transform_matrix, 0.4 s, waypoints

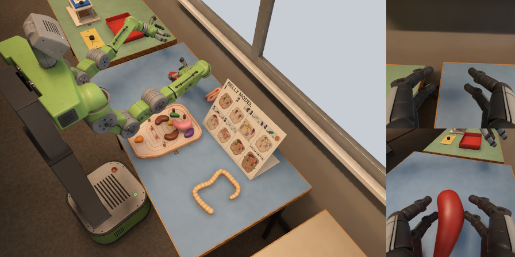R 642 -15 128, -7 76 -64, 100 10 0, 71, tips 18 -44 147, 18 43 147, -18 33 148, -18 -32 148. L 822 322 142, 79 -16 -59, -20 -98 -1, 66, tips 18 41 147, 18 -41 147, -18 -38 147, -18 37 147. Base. Camera -156 -1038 1316, 41 45 -79, 74 -67 0
right matrix: -0.062 0.995 -0.074 0.642 0.637 0.096 0.765 -0.015 0.768 0.000 -0.640 0.128; gripper: 0.071; thumb: 0.018 -0.044 0.147; index: 0.018 0.043 0.147; middle: -0.018 0.033 0.148; ring: -0.018 -0.032 0.148
left matrix: 0.576 -0.198 0.793 0.822 -0.121 -0.980 -0.156 0.322 0.809 -0.007 -0.588 0.142; gripper: 0.066; thumb: 0.018 0.041 0.147; index: 0.018 -0.041 0.147; middle: -0.018 -0.038 0.147; ring: -0.018 0.037 0.147
base: 0.000 0.000 0.000

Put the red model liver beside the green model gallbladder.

right matrix: -0.062 0.995 -0.074 0.641 0.640 0.096 0.762 -0.014 0.765 0.000 -0.643 0.130; thumb: 0.018 -0.043 0.147; middle: -0.018 0.019 0.145; ring: -0.018 -0.018 0.145
left matrix: 0.575 -0.198 0.794 0.821 -0.119 -0.980 -0.158 0.324 0.810 -0.003 -0.587 0.143; ring: -0.018 0.036 0.147
base: -0.009 -0.048 -0.038
